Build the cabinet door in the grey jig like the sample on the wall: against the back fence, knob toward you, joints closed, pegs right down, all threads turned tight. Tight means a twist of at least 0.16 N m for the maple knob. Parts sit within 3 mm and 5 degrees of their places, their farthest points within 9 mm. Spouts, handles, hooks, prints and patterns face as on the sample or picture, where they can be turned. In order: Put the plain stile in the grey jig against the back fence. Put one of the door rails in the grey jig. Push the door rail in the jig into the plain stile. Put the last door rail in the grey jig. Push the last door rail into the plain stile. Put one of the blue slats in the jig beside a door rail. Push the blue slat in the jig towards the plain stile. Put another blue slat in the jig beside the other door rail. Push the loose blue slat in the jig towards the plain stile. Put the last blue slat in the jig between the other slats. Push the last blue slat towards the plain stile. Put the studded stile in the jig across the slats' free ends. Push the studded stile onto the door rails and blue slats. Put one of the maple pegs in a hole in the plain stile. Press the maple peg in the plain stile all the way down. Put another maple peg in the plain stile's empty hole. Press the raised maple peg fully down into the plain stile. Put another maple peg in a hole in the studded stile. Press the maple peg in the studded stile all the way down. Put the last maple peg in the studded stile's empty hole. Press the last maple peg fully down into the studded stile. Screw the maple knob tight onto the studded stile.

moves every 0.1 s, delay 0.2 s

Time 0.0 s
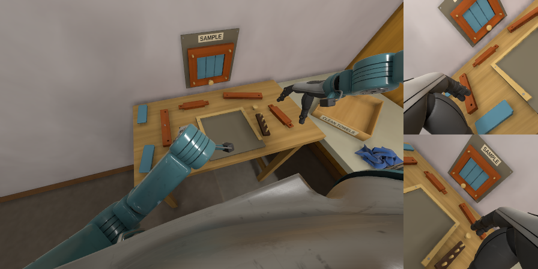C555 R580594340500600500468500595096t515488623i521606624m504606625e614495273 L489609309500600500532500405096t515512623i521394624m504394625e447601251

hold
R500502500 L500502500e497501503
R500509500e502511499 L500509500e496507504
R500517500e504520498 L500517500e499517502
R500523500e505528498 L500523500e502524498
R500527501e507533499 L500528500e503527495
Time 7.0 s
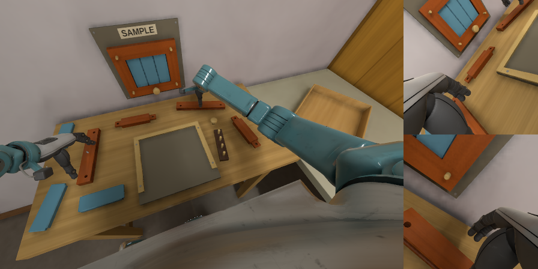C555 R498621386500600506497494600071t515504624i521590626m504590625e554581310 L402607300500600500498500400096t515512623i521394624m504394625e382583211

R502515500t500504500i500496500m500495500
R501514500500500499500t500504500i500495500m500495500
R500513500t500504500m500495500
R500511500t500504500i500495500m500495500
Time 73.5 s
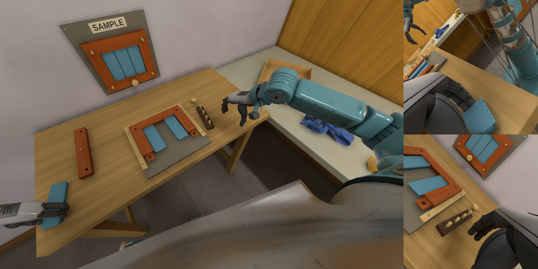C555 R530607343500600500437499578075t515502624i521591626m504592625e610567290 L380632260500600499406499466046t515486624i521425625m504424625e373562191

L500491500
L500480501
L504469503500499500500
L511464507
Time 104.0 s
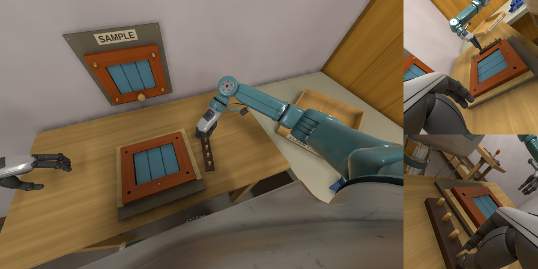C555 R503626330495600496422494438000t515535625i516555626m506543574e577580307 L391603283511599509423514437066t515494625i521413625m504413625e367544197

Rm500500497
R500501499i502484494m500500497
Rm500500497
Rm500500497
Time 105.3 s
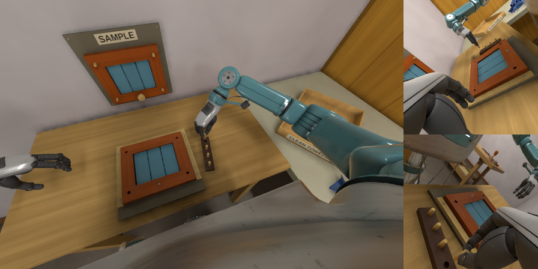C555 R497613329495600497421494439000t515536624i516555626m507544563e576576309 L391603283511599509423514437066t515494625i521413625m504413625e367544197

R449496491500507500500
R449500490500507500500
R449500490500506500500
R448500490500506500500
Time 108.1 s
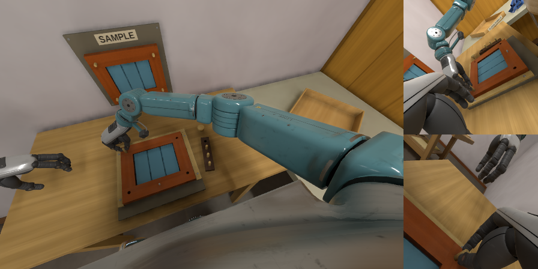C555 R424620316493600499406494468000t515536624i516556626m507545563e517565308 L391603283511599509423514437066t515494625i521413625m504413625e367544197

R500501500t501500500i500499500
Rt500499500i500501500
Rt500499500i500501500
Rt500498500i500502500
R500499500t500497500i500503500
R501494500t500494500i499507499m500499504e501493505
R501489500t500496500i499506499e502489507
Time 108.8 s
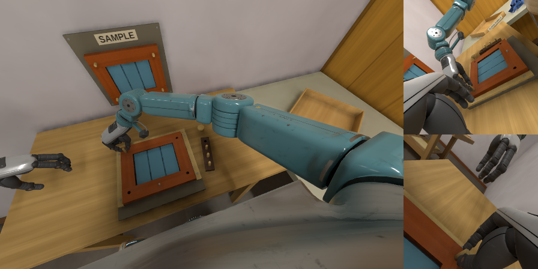C555 R424620316494600499406494468003t515533625i516559626m507545563e517565307 L391603283511599509423514437066t515494625i521413625m504413625e367544197

R501487500499500500500t500498500i499504500m500499508e501489507
R500487499i500501500e501490505
R500492500m500501504e500494503
Rm500500502
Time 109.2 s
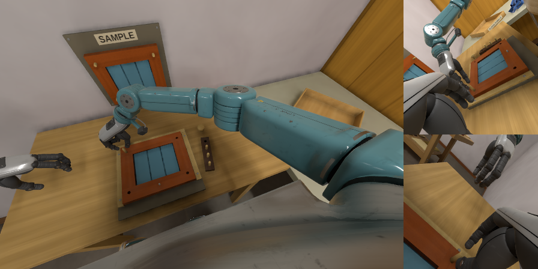C555 R425615316494600498406494468009t515530625i515564626m507543571e518560310 L391603283511599509423514437066t515494625i521413625m504413625e367544197

Rm500500502
hold
Rt500503500i500497500m500500502
Rt500506500i500495500
R500500500500500499500i500495500
R500501500t500505500i501495500
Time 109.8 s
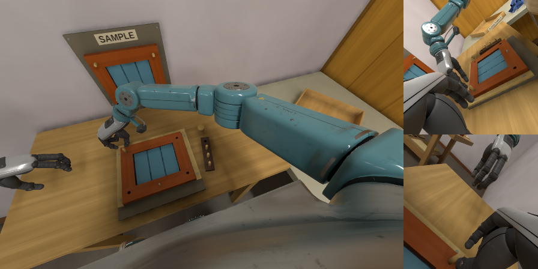C555 R425614316494600498406494468007t515531625i516563626m507543573e518560310 L391603283511599509423514437066t515494625i521413625m504413625e367544197

R500502500t500505500i501495500
Rt500505500i501495500
Rt500505500i500494500
Rt500503500i500496500
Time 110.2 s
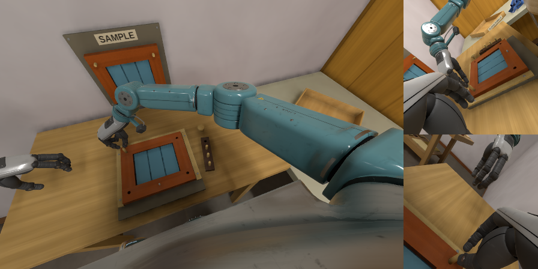C555 R425615316495600498405494468000t515538625i517556626m507543574e518560310 L391603283511599509423514437066t515494625i521413625m504413625e367544197

Rt500506498i501494498m500500499
Rt501510496i502490496m500500497
Rt500509497i501492497
Rt500505499i500495499m500500497
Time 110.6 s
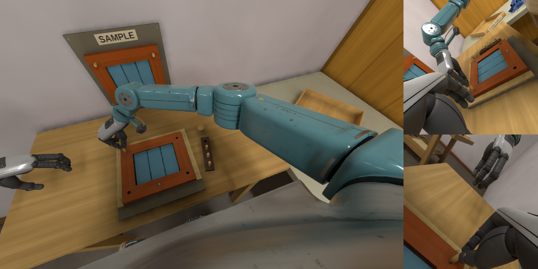C555 R425615316495600498405494468000t515541624i517552625m507543573e518560310 L391603283511599509423514437066t515494625i521413625m504413625e367544197

R500499500t500504499i500496499m500500497
Ri501496499m500500497
hold
hold
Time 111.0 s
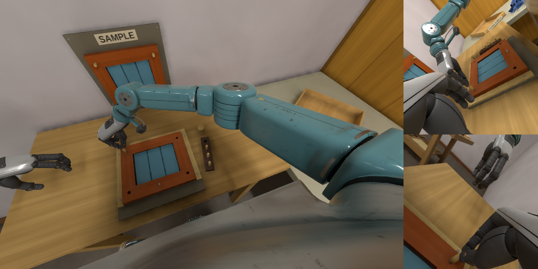C555 R425615316495600498405494468000t515541625i516552626m507544569e518560310 L391603283511599509423514437066t515494625i521413625m504413625e367544197

R500504501t501504498
R500508501
R500510500
R500510500t500503499
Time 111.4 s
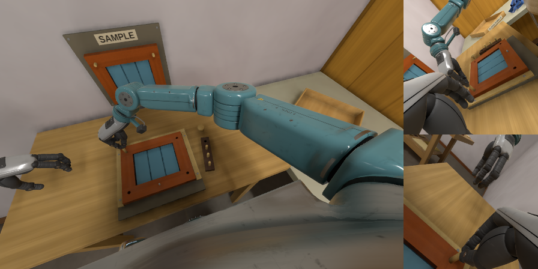C555 R425617316495600498405494468000t515541624i517552626m507543568e517561310 L391603283511599509423514437066t515494625i521413625m504413625e367544197

R501513500500500500500t500505498i501495498
R502516501t500507498i501493497
R502518501
R502517501
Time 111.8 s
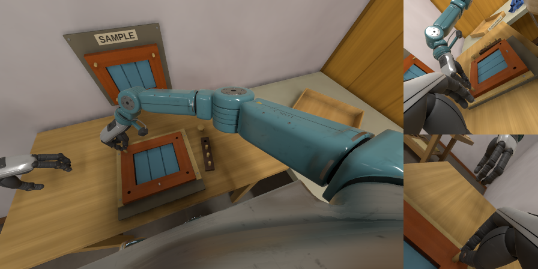C555 R424620316494600498406493468000t515541624i517552626m507543568e517563309 L391603283511599509423514437066t515494625i521413625m504413625e367544197

R503515501t501508498i501493498
Rm500501499
hold
hold
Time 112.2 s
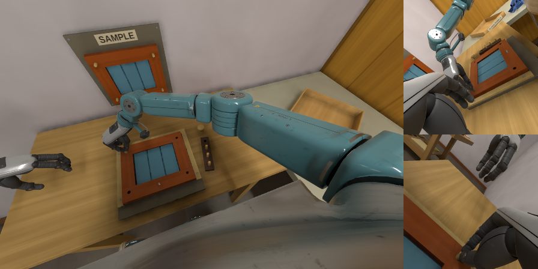C555 R424621316493600498406493468000t515541624i517551625m507544568e516564308 L391603283511599509423514437066t515494625i521413625m504413625e367544198

R503505501
R503497501t501503499i500499499m500499502
R504489502t501493500i499508500m500499505
R508482501500499500500t500487500i498514500m499500506
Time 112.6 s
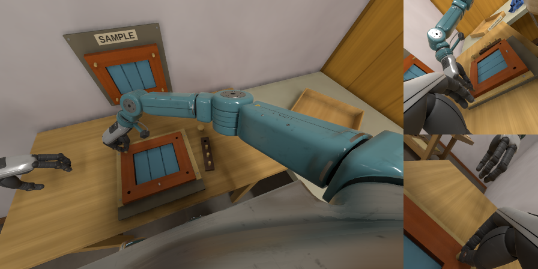C555 R425621316494600498405494468000t515541624i517552626m507544568e517563308 L391603283511599509423514437066t515494625i521413625m504413625e367544197

R523486502500497500500t500487500m499500505e525494517
R539495503500495500500m500500502e539499520
R549500505500494500500m500500501e547502519
R552500504499493500500
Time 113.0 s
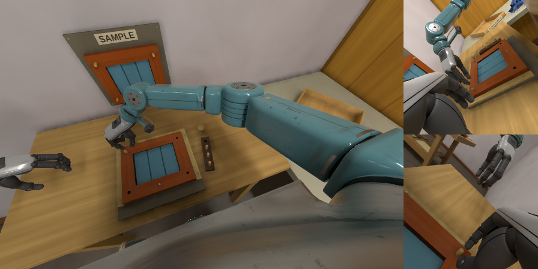C555 R434615317494600498407494464011t515529624i515565626m506544574e528561315 L391603283511599509423514437066t515494625i521413625m504413625e367544197

R552500503499493499500
R552500504500493499500
R553501504500493500500
R553501504499493500500e546499501
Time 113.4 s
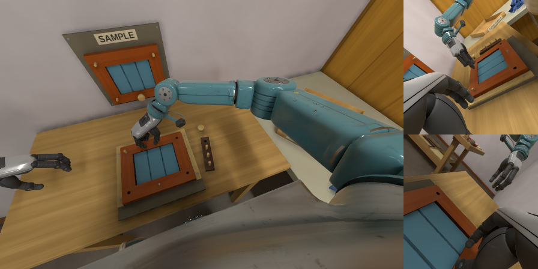C555 R456615318495600498411494455012t515527624i515566626m506544574e549563319 L391603283511599509423514437066t515494625i521413625m504413625e367544197

R552500504499493499500e543496499
R552500505499493499500e542496496
R552501504499493500500e542497493
R551500504500493500500
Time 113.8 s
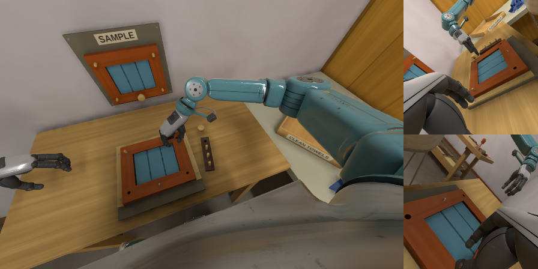C555 R479616320495600497416494447013t515527624i515566626m506544574e568562318 L391603283511599509423514437066t515494625i521413625m504413625e367544197

R548500504500494499500
R543501504500495499500
R530506503500496499500
R516510501
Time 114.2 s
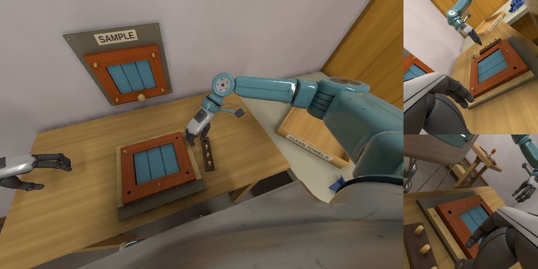C555 R501616321495600497421494439013t515527624i515566626m506544574e584560314 L391603283511599509423514437066t515494625i521413625m504413625e367544197

R506508500499499500500
hold
hold
hold
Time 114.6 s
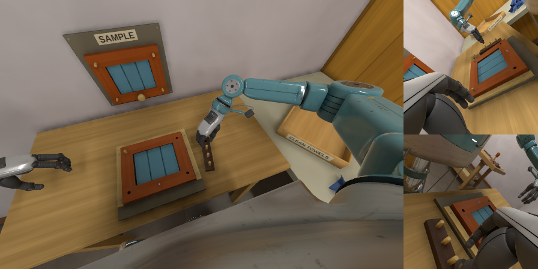C555 R504619321495600496422493438013t515527624i515566626m506544574e587561312 L391603283511599509423514437066t515494625i521413625m504413625e367544197

R500507501
R500514501501500499500
R500517500
R500516500500500500500
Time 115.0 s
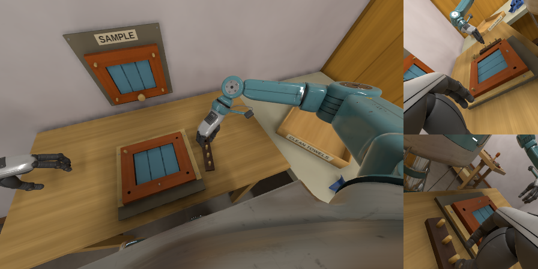C555 R504622321496600497422495437013t515527624i515566626m506544574e586562312 L391603283511599509423514437066t515494625i521413625m504413625e367544197

R500510500
hold
hold
R500500499t500503500i500496500
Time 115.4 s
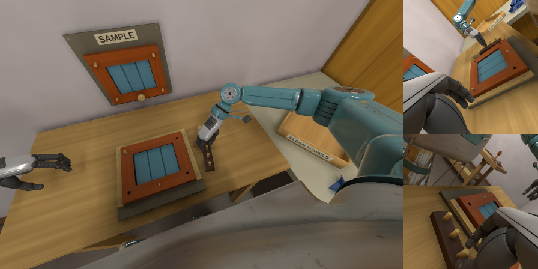C555 R504626321495600496422494437013t515527624i515566626m506544574e585565312 L391603283511599509423514437066t515494625i521413625m504413625e367544197

Rt500505500i501494500
Rt500505500i501493500
Rt500504500i501493500
Rt500504500i501494500
Rt500504500i501493500
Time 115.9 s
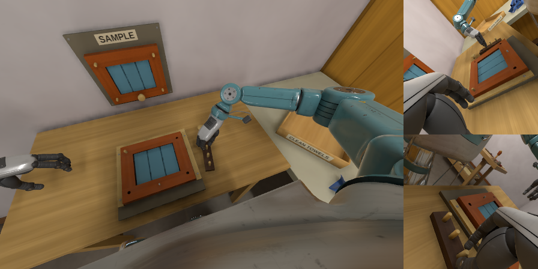C555 R504626321495600496422494437005t515532624i516560626m506544574e586565312 L391603283511599509423514437066t515494625i521413625m504413625e367544197

Rt500504500i501493499
Rt500503499i500494498
R500499500t501509497i502490496m500500497
R500492500t501516494i502485493
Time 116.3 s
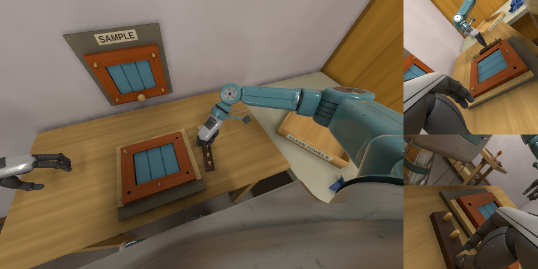C555 R504626321495600496422494437001t515534625i517555627m506544574e586564312 L391603283511599509423514437066t515494625i521413625m504413625e367544197

R499483500m500500497
R496473501500501500500t502516495i503484494m500500497e502486505
R491468503500503500500m500500497
R477474508500508500500m500500497
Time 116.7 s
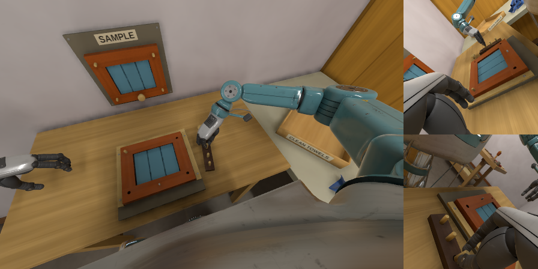C555 R504621321495600496422494438000t515535624i516554625m506544571e586561313 L391603283511599509423514437066t515494625i521413625m504413625e367544197

R462484512499512500500i501483493m500500497
R454493515499514500500
R452498515500515501500m500500497
R455501514500515501500
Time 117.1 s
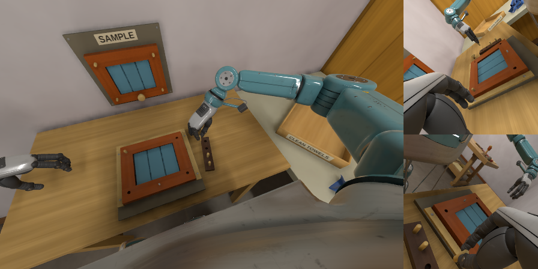C555 R492611325495600496414494448000t515535624i517554626m506544567e577559317 L391603283511599509423514437066t515494625i521413625m504413625e367544197

R461503513500513500500m500500497e469499506
R474510509501508500500e479501503
R488515504e490505500
R497512501500501501500
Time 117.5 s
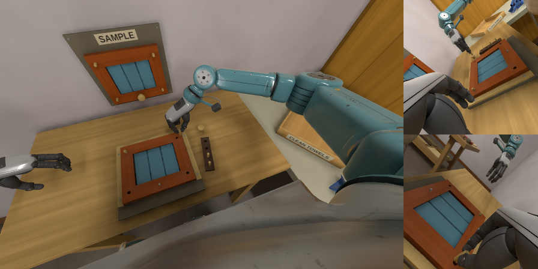C555 R474612331495600497406494466000t515535624i516554626m506544564e564560320 L391603283511599509423514437066t515494625i521413625m504413625e367544197

hold
hold
hold
R501504500500500501500
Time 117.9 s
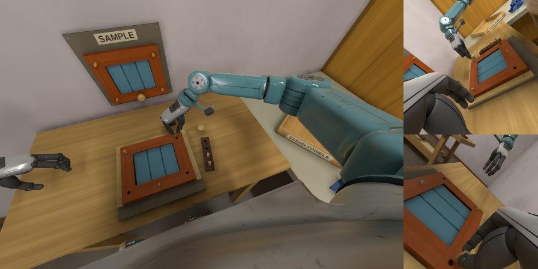C555 R472615332494600497406493468000t515535624i516554626m506544563e563561320 L391603283511599509423514437066t515494625i521413625m504413625e367544197

R502508499500500502500
R502509499
R501508500
R500506501
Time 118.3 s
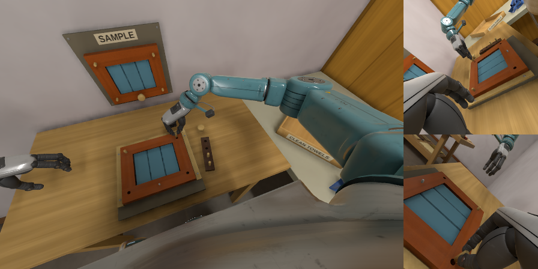C555 R473618332492600497406491468000t515535624i516554626m506544563e564563319 L391603283511599509423514437066t515494625i521413625m504413625e367544197

R500505500
R501503500
hold
hold
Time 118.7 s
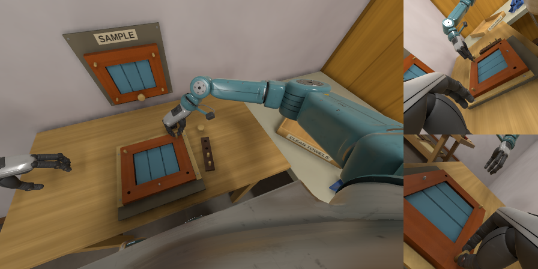C555 R473619332492600497406491468000t515535624i516554626m506544563e564564319 L391603283511599509423514437066t515494625i521413625m504413625e367544197

Rt502512496i502488495m500501499
R501501500t501504499i501496499m500501500
Rt500499500i500501500m500499500
Ri500501500m500499500
R500501500t500498500i500501500
R500499500t500497500i499502500
R500495500501500499500t500494500i499507499m500500502
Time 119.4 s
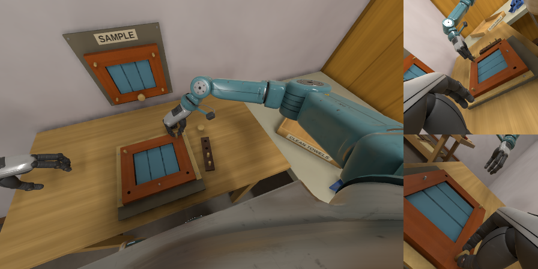C555 R473620332492600497406491468002t515533624i516557626m506544563e564564318 L391603283511599509423514437066t515494625i521413625m504413625e367544197

R500490500i499508499m500498504
R500487500501500498500t500498500i499506499m500499507
R500487501t501501500i500502500m500500505
R500492501m500500503
